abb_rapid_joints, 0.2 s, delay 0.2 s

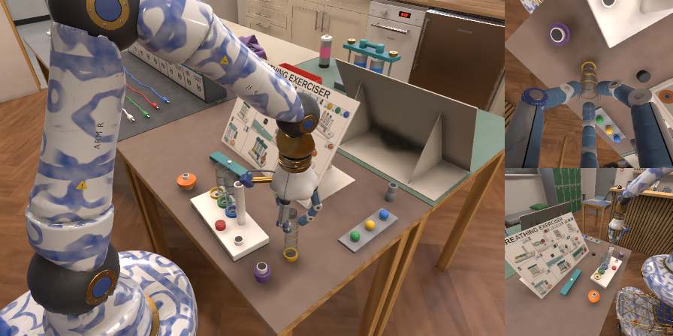R joints -6 19 -28 118 13 46 -39, 427 -125 119, 0 0 -100, 99 16 0, 25, tips 0 -20 147, 17 10 147, -19 11 146. Torso joints 503. Base. Camera -23 -377 658, 62 49 -61, 59 -80 -3
MoveAbsJ [-5.7,19.1,-28.3,118.0,12.6,45.9,-39.5], vmax, fine, tool0;
g_MoveTo 25.4;
Set_thumb [0.0,-20.3,146.8];
Set_index [17.4,10.3,146.6];
Set_middle [-18.7,10.7,146.3];
Set_torso [503.0];
Set_base [0.0,0.0,0.0];

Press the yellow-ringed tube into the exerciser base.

MoveAbsJ [-8.1,17.5,-28.4,114.9,10.8,50.2,-35.5], vmax, fine, tool0;
g_MoveTo 9.0;
Set_thumb [0.0,-5.7,139.3];
Set_index [-1.2,-0.8,136.1];
Set_middle [-0.2,0.6,136.7];
